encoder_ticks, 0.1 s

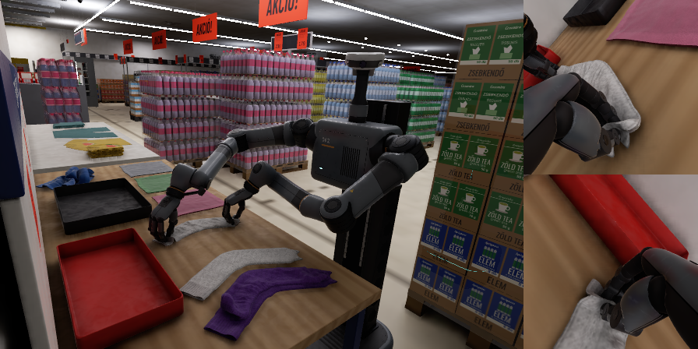R joints 52 65 -65 91 63 -41 27, 677 -268 16, 0 0 -100, 95 32 0, 0, tips 18 42 121, 25 58 124, 6 58 124, -13 56 121. L joints 55 -2 -79 92 16 -84 75, 404 -259 16, 0 0 -100, -90 44 0, 0, tips 18 -42 121, 25 -58 123, 6 -58 123, -13 -57 121. Torso joints 591. Base. Camera 1026 654 537, -61 -74 -29, -78 63 4
2643,2790,1307,3087,2767,1583,2353,0,18,42,121,25,58,124,6,58,124,-13,56,121,2672,2030,1154,3100,2236,1091,2899,0,18,-42,121,25,-58,123,6,-58,123,-13,-57,121,591,0,0,2048

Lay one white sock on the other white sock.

2643,2788,1306,3084,2769,1583,2350,0,19,49,119,24,51,122,6,55,123,-14,55,121,2672,2029,1153,3097,2236,1092,2899,0,19,-49,119,25,-52,122,6,-56,123,-14,-56,121,590,0,0,2048
